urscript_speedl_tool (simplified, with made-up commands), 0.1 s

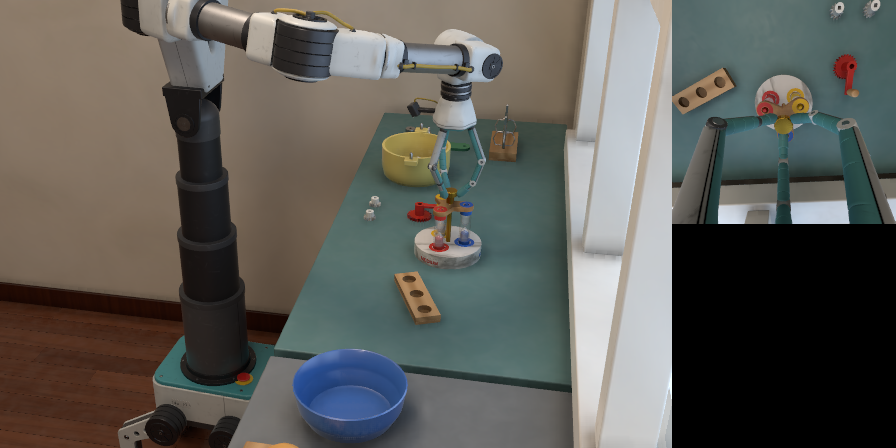R 226 782 1620, 0 100 0, 71 0 70, 22, tips 0 -17 199, 14 8 198, -16 8 198. Base. Camera 927, 0 47 88, 100 1 0

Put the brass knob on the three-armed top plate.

speedl(in_tool([-0.003, -0.005, 0.002, 0.00, 0.00, -0.14]), a=5)
rq_move(245)
set_thumb([0.000, -0.013, 0.007])
set_index([0.033, 0.015, 0.018])
set_middle([-0.031, 0.022, 0.012])
set_base([0.000, 0.000, 0.00])
